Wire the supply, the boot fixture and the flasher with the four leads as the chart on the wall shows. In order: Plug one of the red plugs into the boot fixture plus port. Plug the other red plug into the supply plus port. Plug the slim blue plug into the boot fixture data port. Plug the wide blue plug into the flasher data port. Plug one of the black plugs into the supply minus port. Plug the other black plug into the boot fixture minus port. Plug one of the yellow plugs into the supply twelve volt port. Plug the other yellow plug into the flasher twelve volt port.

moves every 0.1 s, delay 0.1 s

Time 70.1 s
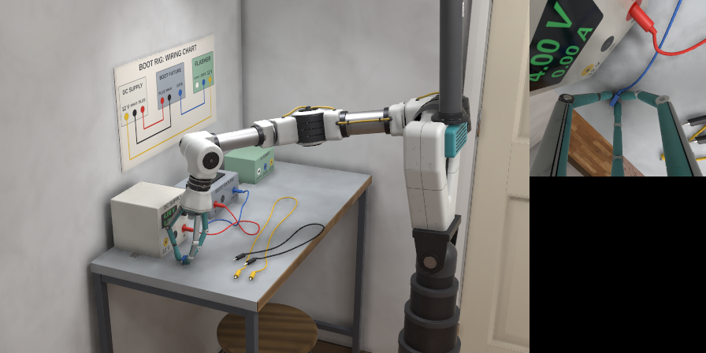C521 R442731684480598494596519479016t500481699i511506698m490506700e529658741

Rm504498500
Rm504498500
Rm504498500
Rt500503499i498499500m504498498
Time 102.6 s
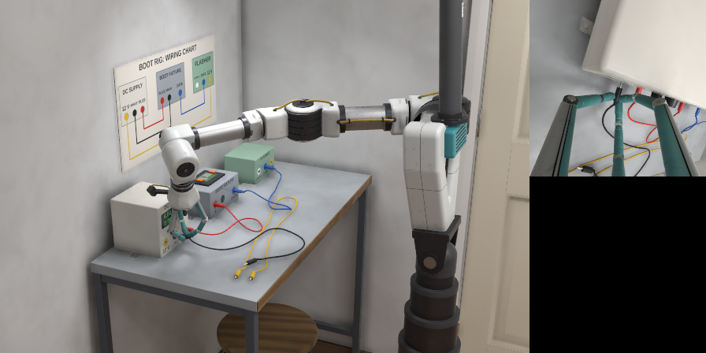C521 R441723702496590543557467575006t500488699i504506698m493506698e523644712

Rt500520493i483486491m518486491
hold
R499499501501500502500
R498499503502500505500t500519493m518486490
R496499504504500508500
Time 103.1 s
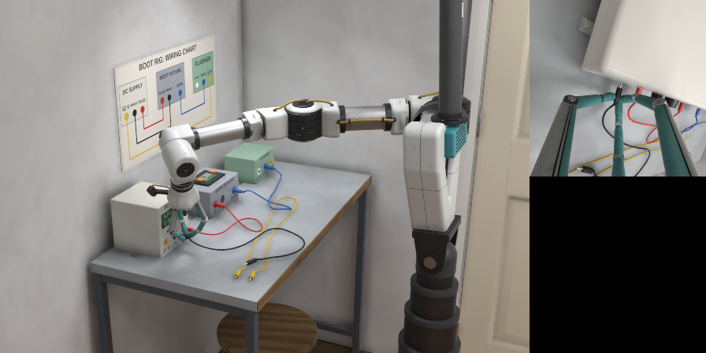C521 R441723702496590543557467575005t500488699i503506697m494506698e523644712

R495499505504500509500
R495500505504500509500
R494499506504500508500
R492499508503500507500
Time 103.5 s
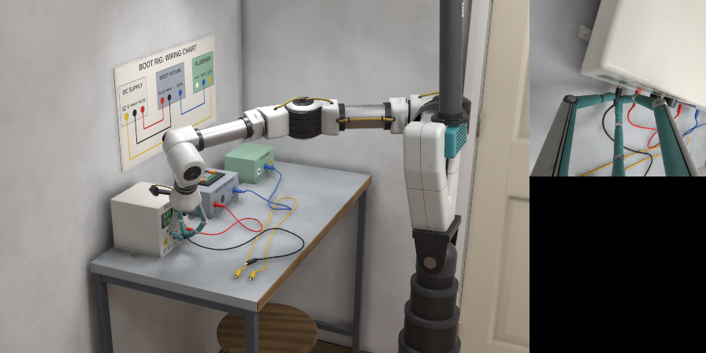C521 R440723702488588546560469574006t500488699i502506697m493507698e523644716

R491499509
R490499509i488485492m520486490
Rm522485489
R495499506m521485490
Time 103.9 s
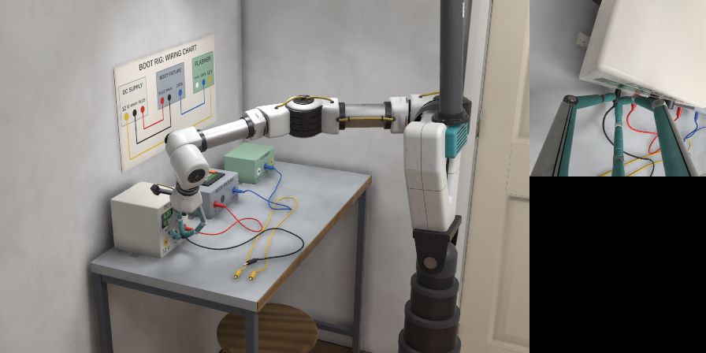C521 R438722703484586548561471574007t500489698i500506697m491508698e523643718

R498500504i486485491
R502500501
R504500499
R505500498t500509497i493493496m511493496
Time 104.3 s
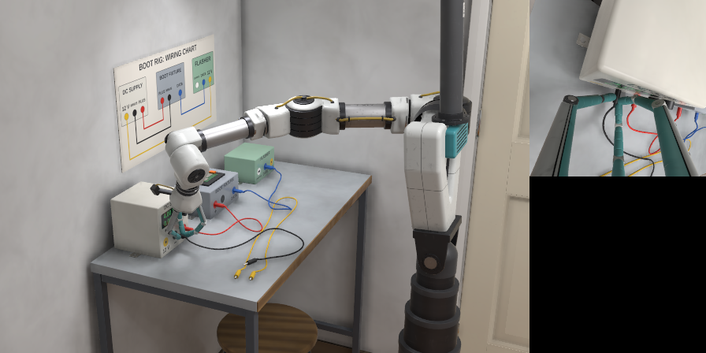C521 R438722703484586548561471574007t500490698i500507697m491508698e523643718

R505500498t500501500i499500500m499500500
Rt500499500i500501500m498501500
Rt500499500i500501500m497501501
Rt500499499i501501499m497501500
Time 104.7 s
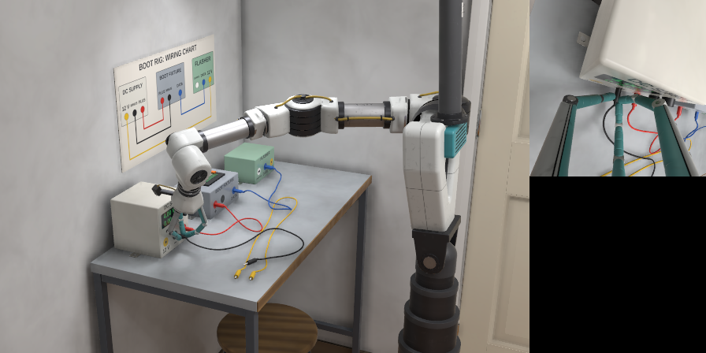C521 R439723703483586548561471573009t500488699i502507698m491508698e523643719

Rt500498499i502501499m497501500
Rt500495500i510503501m494502500
Rt500494501i511502502m494501501
Rt500497501i510501502m497500501
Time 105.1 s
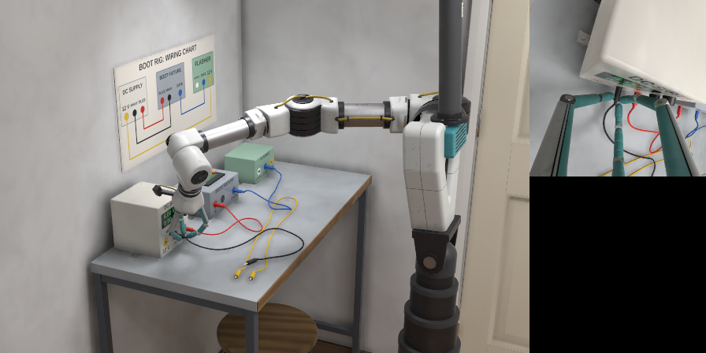C521 R439723703483586548561471573015t500485698i505509697m487510698e523643719

Rt500499501
R503498499t500498501i504501501m499500501
R505497498i505501501
R506497498i505501501m499500500
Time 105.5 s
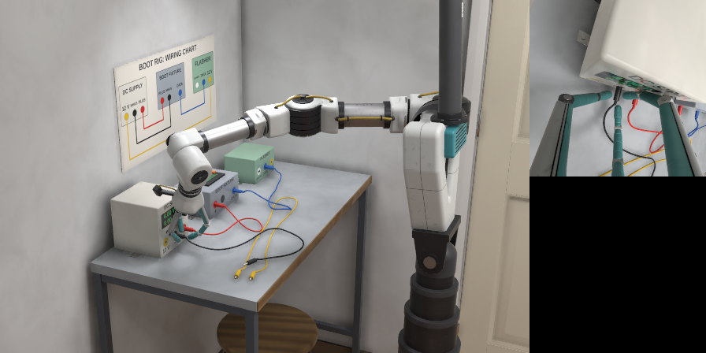C521 R439723703483586548561471573025t500481699i514510699m483510699e523643719

Ri502500500
hold
hold
hold
R514492493500499500500
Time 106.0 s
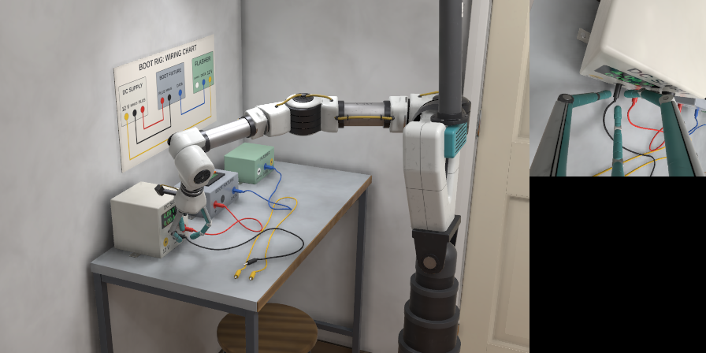C521 R441722702483586548561471573029t500479700i518510699m482510699e523642720

R528485487499497501500
R543478481496491503500
R552477480493485505500e513482558
R553481483490478507500e519486568
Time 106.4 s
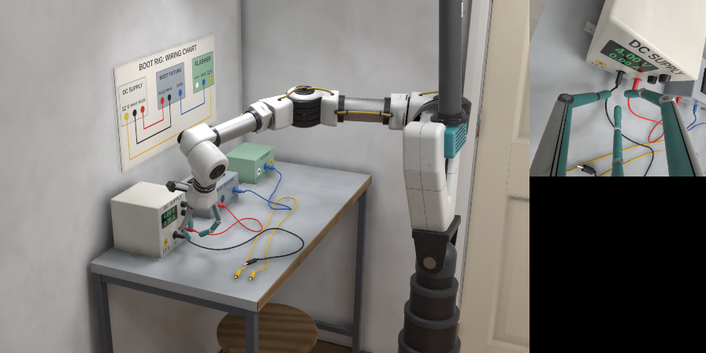C521 R449718698478586545558474577029t500479700i518510699m482510699e524639727

R550486486488472508500e525492572
R543492490487468508500
R538496492486466508500
R534499493487465505500
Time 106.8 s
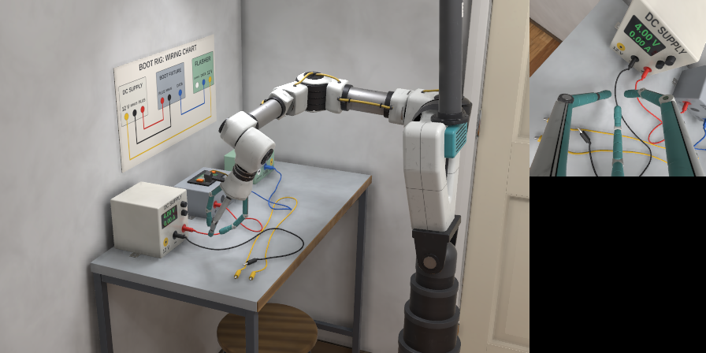C521 R463714692459588524532489594029t500479700i518510699m482510699e532634750

R532500493489464502500
R531499492493464498500
R530499491497463495500
R529500489501464491500
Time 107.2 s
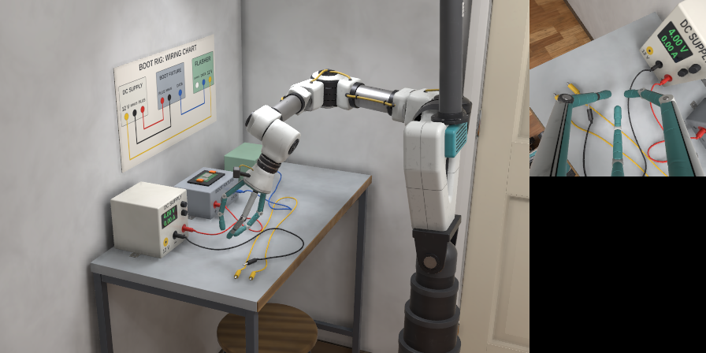C521 R474714688453588495491501600029t500479700i518510699m482510699e544637770

R528501488504465488500
R526508488506467486500
R523515489507470487500
R517521492505477490500
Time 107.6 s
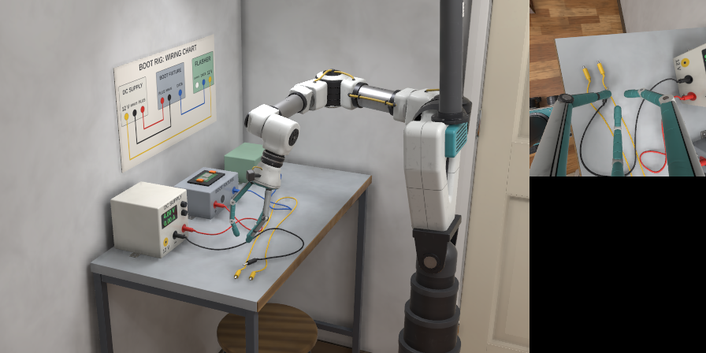C521 R484716684469594483454500589029t500479700i518510699m482510699e547638774

R511522494503486494500
R506517497
hold
hold
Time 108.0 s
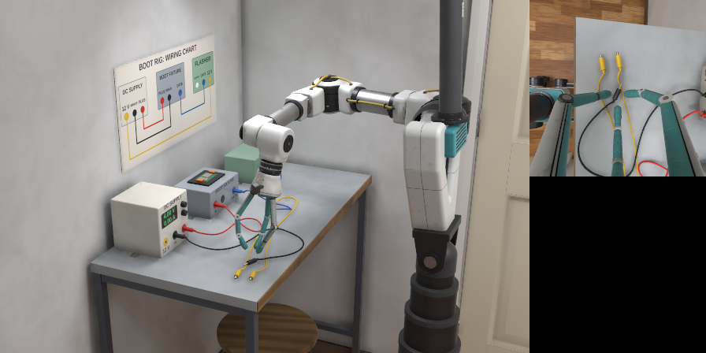C521 R488723682479596482440501580029t500479700i518510699m482510699e546642772

hold
hold
R502509501500499500500
R503518504500498500500t500503500i498499500m502499500
R503523504t500504499i496498499m504498499
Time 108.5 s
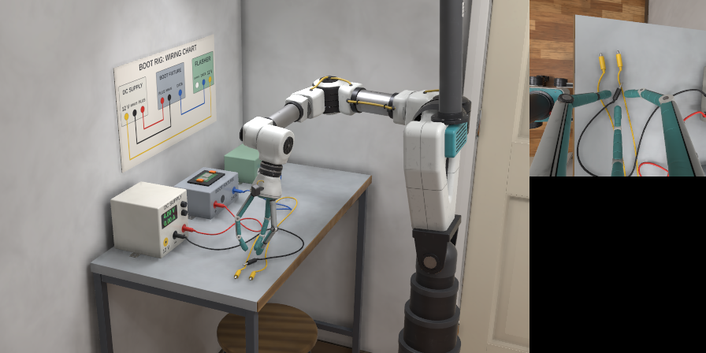C521 R488724683479596482439501579029t500479700i518510699m482510699e546643773

R502521502t500510497i488493496m512493496
R500516499t500502499i498499499m502499499
R499512497t500498501i502501501m497501501
R497507496
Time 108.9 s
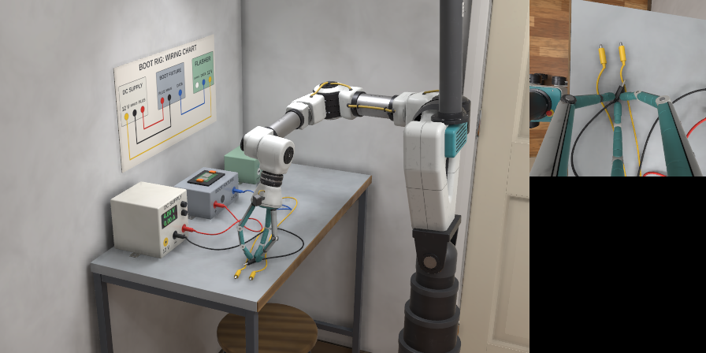C521 R489731684479596482438501579014t500486698i511507697m489506697e547647773

R497505496m495503503
Rt500502500i499500500m497502503
Rt500504500i497498500m499502503
R498505497m499501503
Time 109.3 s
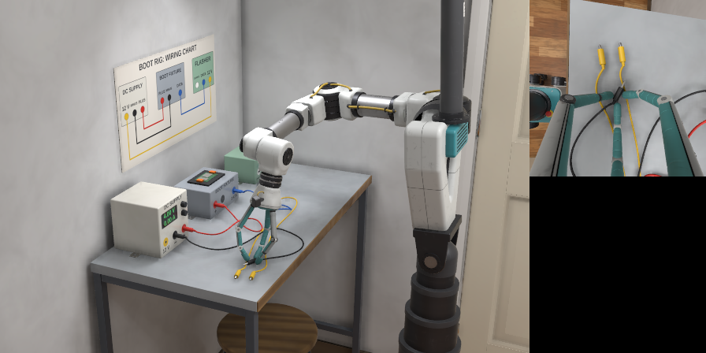C521 R488731683479596482438501579017t500484699i514508699m489506696e546648772

Rt500504501i497498501m499501503
Rt500499500i497498500
Rt500501500i499499500m496502502
Rt500507497i491494496m505497499
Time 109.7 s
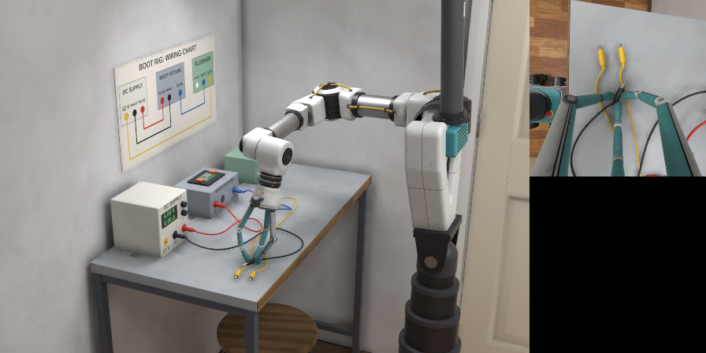C521 R488731683479596482438501579013t500486699i512507700m491505697e546648772

Rt500515495i483490492m513493495
R499504499t500520493i478487490m519489492
R499498499i485488492m516488492
R499490500t500518494i489487494m516487492
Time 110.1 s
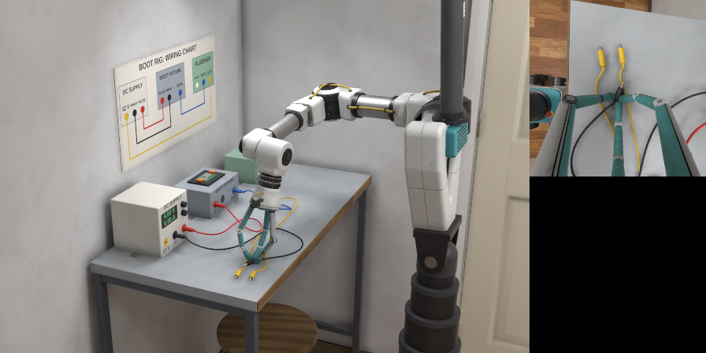C521 R488732683479596482438502579005t500488698i504506697m494505696e546648772

R499474499i484487492m516489493
R501460499t500515495i487489494m513491495
R501464499t500512496i491491495m509493496
R502479499t500513496m510492496
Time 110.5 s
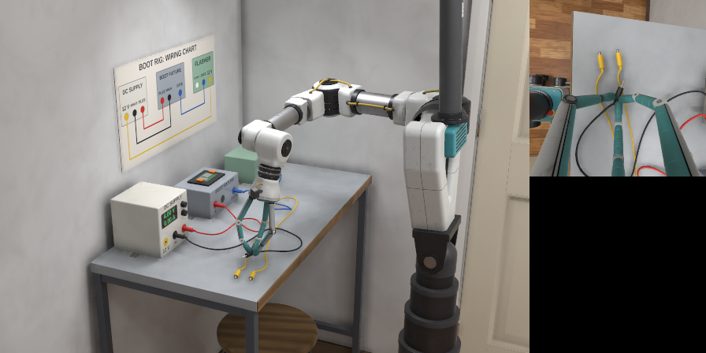C521 R487724683479596482438501579005t500488698i504506697m494505697e546645773

Ri491491495
hold
hold
R501497513501507505500
R502496529501515510500e522489524
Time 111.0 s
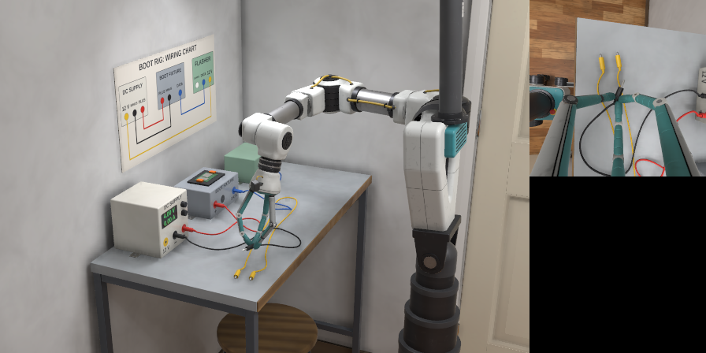C521 R488721683479596482438501579006t500488699i504506697m494505697e546642773

R503494545501522515500
R504494553501526517500
R503495558500528516500t500515495i488489494m513491494
R502496560499530514500t500517494i486488493m515489493
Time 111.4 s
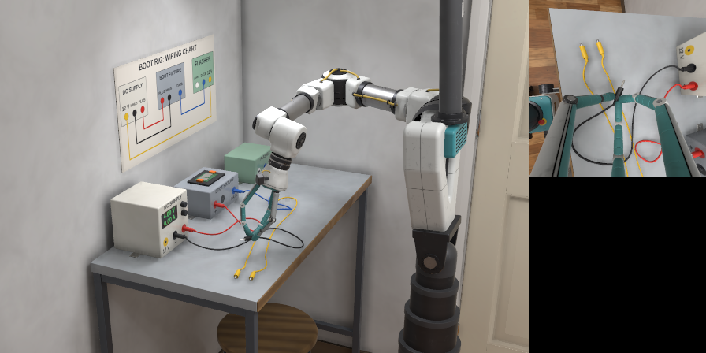C521 R487719696463592489456493590006t500488699i504506697m494505697e555638782

R501496562498530510500t500519493i483487491m518488491
R500497562496530507500
R499498563495529503500t500513496i491490495m510492495
R498500564494529499500e535503521
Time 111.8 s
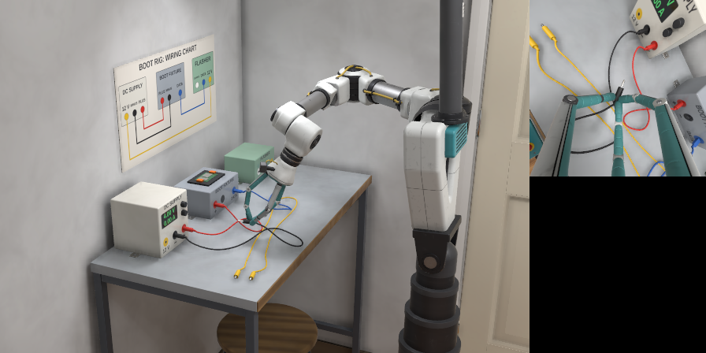C521 R487718717449586502490492599005t500488698i503506697m494505697e568639791

R497500564493529495500e530501516
R496501564492529491500e524500512
R493502562492528488500
R490505559492526486500
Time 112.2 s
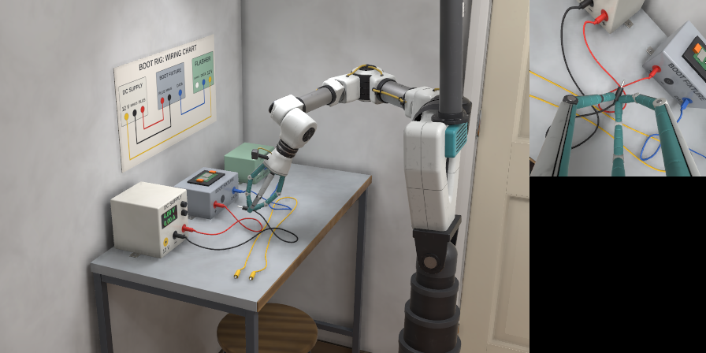C521 R486718740454588511523500597005t500488699i504506697m494505697e578640797

R483506551493521487500
R479507542495516490500
R477507529497510494500
R479507520
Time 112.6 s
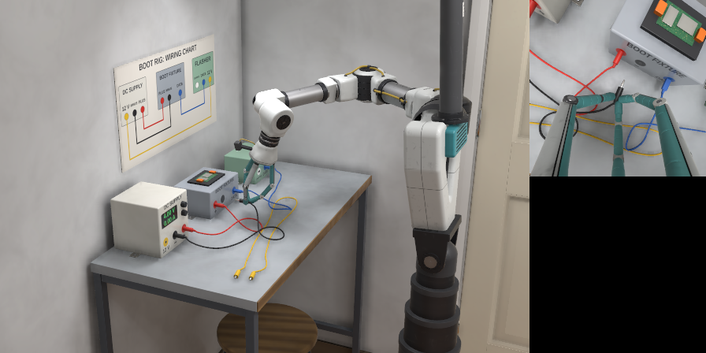C521 R483721758471595512548503588005t500488699i504506697m494505697e578641797

R485504510
hold
hold
R500499499
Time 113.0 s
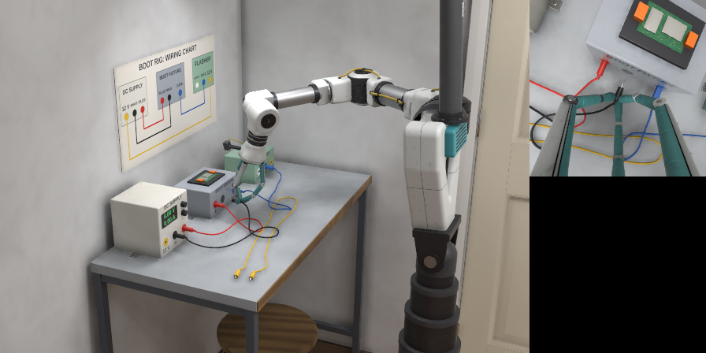C521 R477723764475596512552503586005t500488699i504506697m494505697e574642795

hold
hold
R496499500499500499500
R491499502
R490499503499500498500
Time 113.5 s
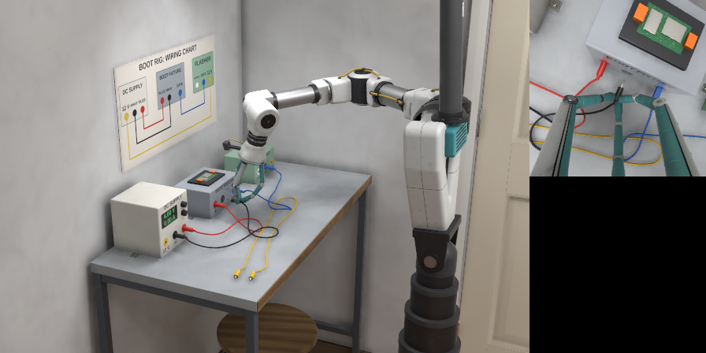C521 R477723764474596512552503586005t500488699i504506697m494505697e574642795

R492499502
R494499502
R495499501
R495499501
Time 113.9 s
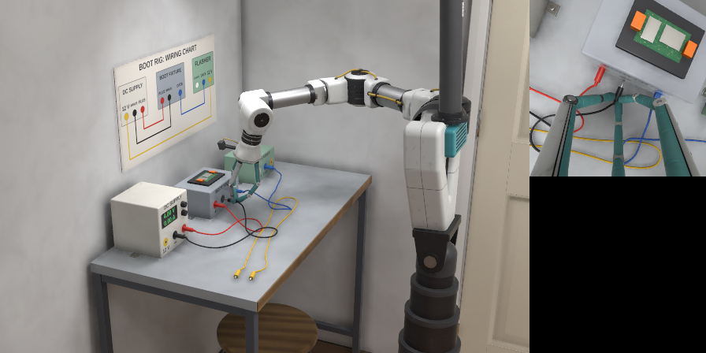C521 R474723765476596511552503586005t500488699i504506697m494505697e572643794

R495499501
hold
hold
Rt500514495i489490495m512491495
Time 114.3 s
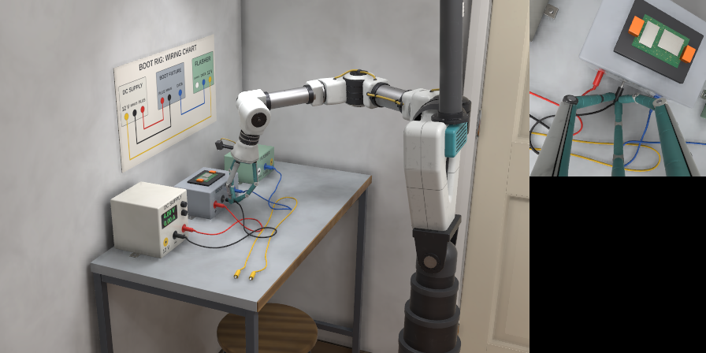C521 R472723766476597511552502586005t500488699i503506697m494505697e570643793

Rt500516494i487488493m515490493
Rt500518493i485487492m517488492
Rt500519493i484486491m518488491
R499498500501500502500
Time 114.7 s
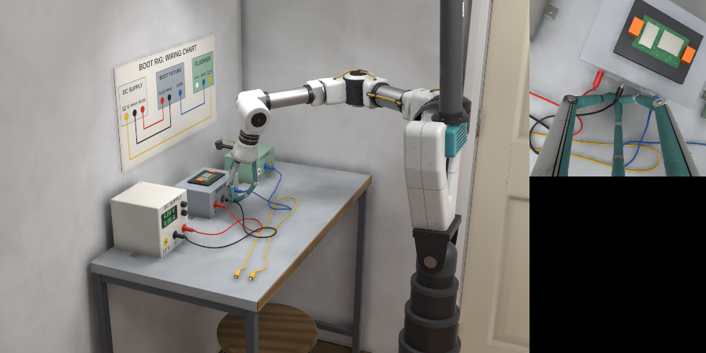C521 R472723766476596511552503586005t500488698i503506697m494505697e570643793

R497498501502500504500
R495499503503500506500
R494499503503500507500
R493499503503500507500
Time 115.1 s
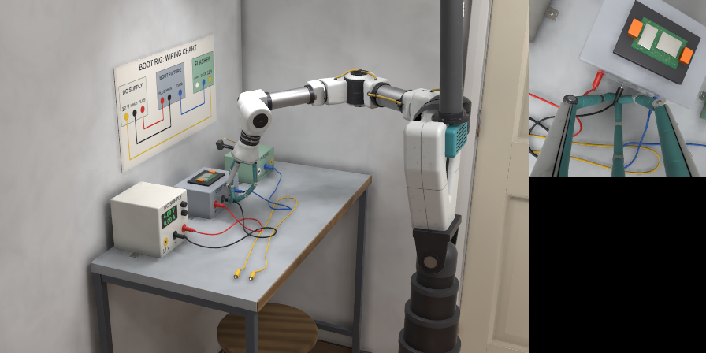C521 R472723766473596513551503586005t500488698i503506697m494505697e571643794

R493499504503500507500
R491498505
R489498506502501504500
R489498507
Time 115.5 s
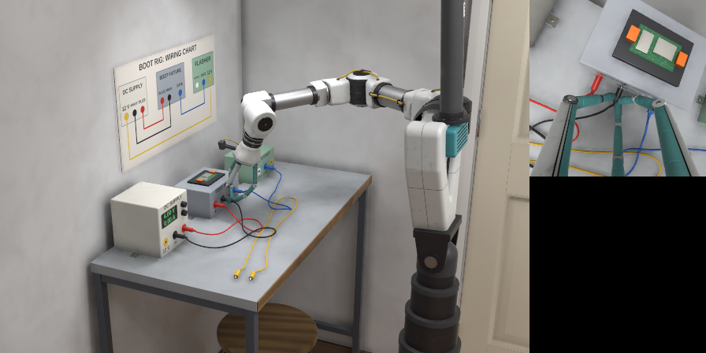C521 R470723767467593515551504586006t500489698i500507696m492506697e573643794

R490499506
R495499503
R498500501
R501500499
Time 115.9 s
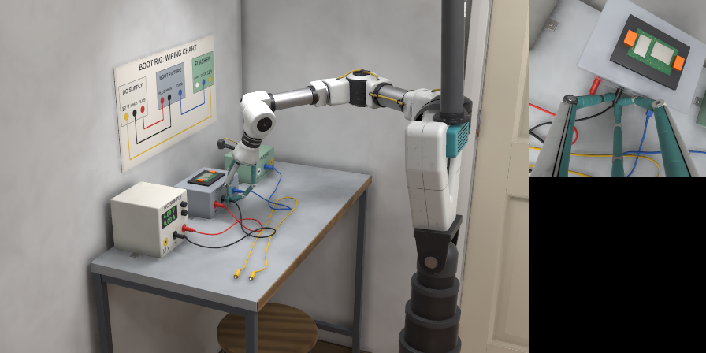C521 R469723768466593516551504586007t500489698i499507696m490506698e572644794

R504500497
R505500497t500509497i493493496m511493496
R504500497t500499500i499500500m499500500
R505499496i499501499m498500500
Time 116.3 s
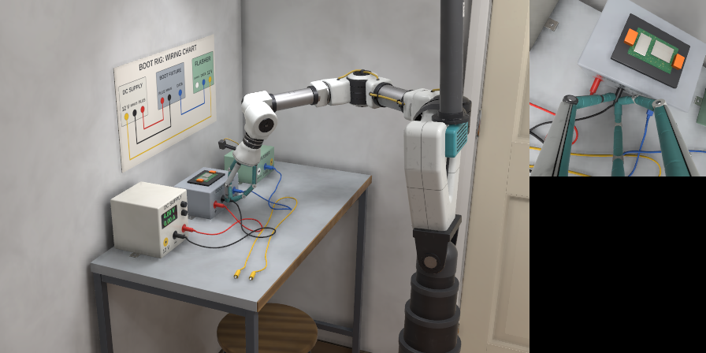C521 R469723767465592516551504586006t500489698i501507697m492506697e573643795

R507498495t500499500i500501500m497501501
R507497496t500499500i500501499m497501500
Rt500498500i502501500m497501500
Rt500494500i511503501m494503500
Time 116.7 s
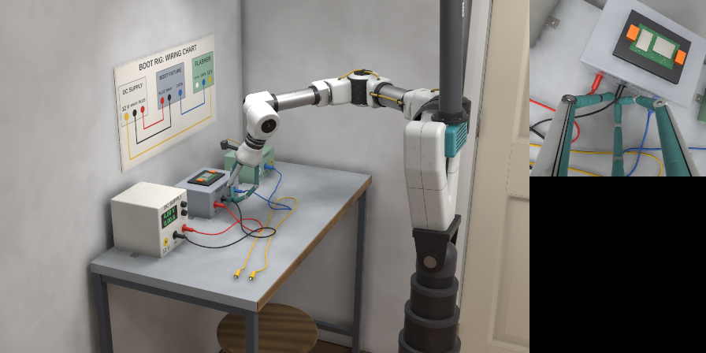C521 R471723767465592517551504586011t500486699i501508696m489507698e574643795

Ri513503502m495502501
Ri512502502m496502501
Rt500498501i507500502
R502497497e500497500
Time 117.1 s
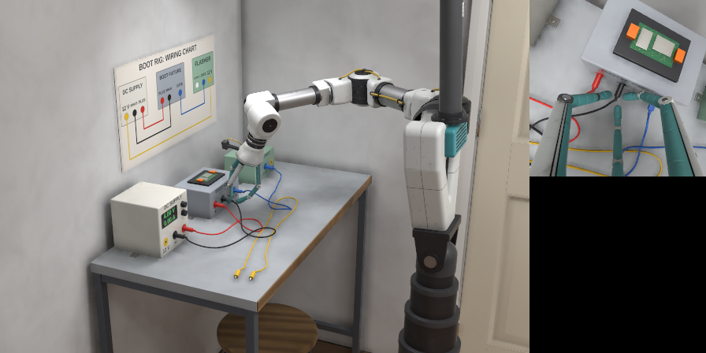C521 R472723766465592517551504586025t500481699i514511698m483510699e575643795

R513491490500499500500e509493505
R525484481501497501500
R536478468502493502500
R538476457504487503500
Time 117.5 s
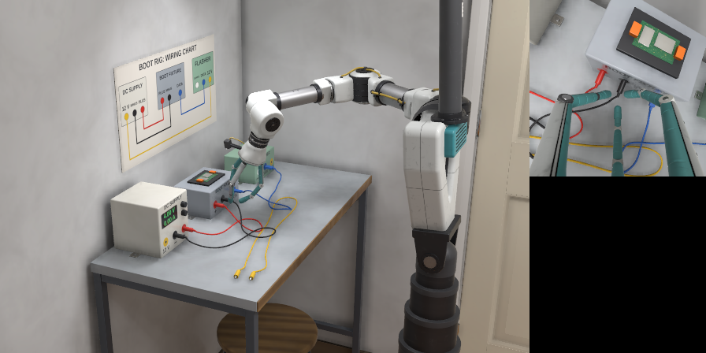C521 R475721764465592516551504586028t500479700i517510699m483510699e576641796

R529481444506479504500
R517488437508472506500
R507495431510467506500
R500498430511465506500e477495489
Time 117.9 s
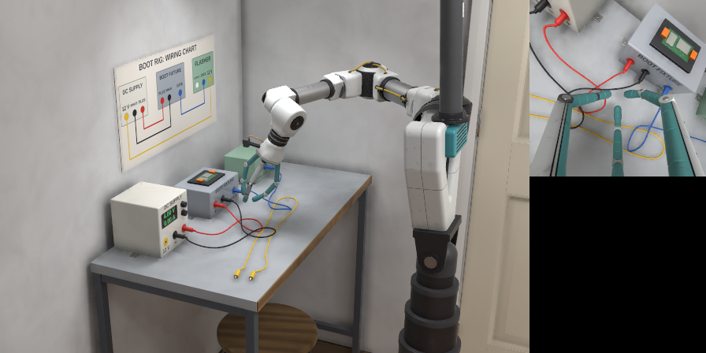C521 R484714748457589514532500595028t500479700i518510699m483510699e579638798

R497499429511464504500e471494485
R496499429511464503500e467493480
R495500430511464502500e465494477
R495500430511465501500
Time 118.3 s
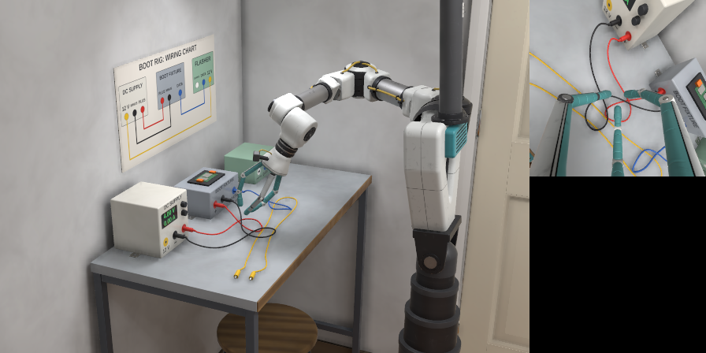C521 R483714724448585506492489599028t500479700i518510699m483510699e569636792

R494500430510464498500
R494499431509463495500
R493498433506463492500
R492497434504463489500
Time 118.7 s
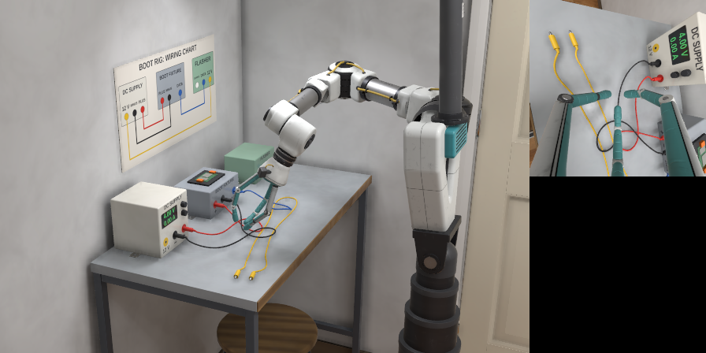C521 R481714701449586495453478585028t500479700i518510699m483510699e556634782

R491498438501464485500
R490500441500465482500
R490507446499468481500
R491514453498472483500
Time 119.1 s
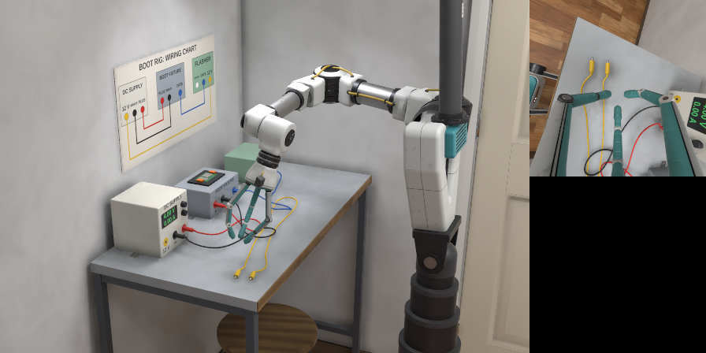C521 R479714679469593481420485558028t500479700i518510699m483510699e544635770

R494521466498479487500
R497523479499487492500
R500516490
R501508495
